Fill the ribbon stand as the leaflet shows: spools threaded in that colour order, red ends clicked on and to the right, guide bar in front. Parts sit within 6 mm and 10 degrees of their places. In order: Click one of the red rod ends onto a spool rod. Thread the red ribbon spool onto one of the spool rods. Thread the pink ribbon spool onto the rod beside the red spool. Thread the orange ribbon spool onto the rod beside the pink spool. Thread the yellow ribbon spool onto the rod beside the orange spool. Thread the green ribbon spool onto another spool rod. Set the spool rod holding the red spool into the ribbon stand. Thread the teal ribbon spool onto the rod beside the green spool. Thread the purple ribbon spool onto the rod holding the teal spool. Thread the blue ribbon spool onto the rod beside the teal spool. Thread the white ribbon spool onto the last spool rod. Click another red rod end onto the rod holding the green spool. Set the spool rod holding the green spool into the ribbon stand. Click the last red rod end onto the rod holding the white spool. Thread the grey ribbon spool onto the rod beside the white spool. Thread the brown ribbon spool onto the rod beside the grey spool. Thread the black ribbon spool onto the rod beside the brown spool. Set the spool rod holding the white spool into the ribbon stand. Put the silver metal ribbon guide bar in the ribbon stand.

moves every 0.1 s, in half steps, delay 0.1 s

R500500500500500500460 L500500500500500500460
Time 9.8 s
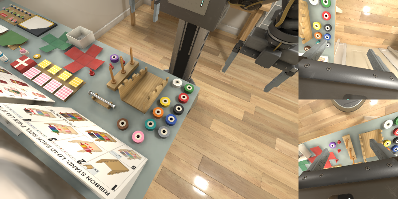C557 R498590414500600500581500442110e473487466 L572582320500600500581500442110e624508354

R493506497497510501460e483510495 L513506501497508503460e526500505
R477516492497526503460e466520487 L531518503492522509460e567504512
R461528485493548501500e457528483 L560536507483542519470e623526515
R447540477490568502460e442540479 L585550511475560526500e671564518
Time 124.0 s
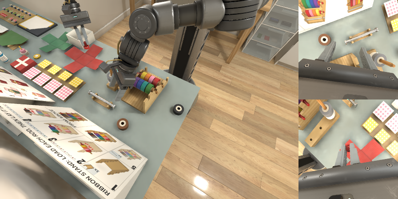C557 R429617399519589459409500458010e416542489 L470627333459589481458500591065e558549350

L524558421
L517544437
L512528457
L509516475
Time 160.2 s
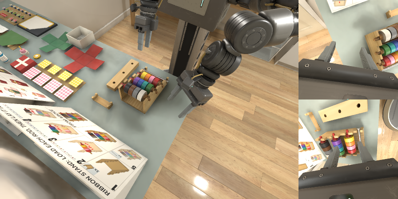C557 R498612389488594467550534580050e456522436 L527617315459589481458500591066e616542335

hold
hold
hold
hold
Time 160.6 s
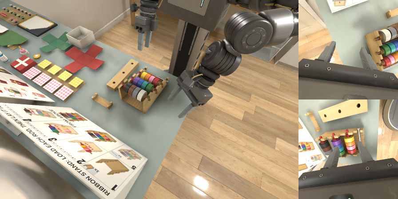C557 R498613389488594467550534580050e456522436 L527617315459589481458500591066e616542335

hold
hold
hold
hold
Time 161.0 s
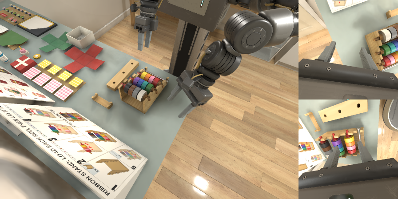C557 R498613389488594467550534580050e456522436 L527617315459589481458500591066e616542335

done
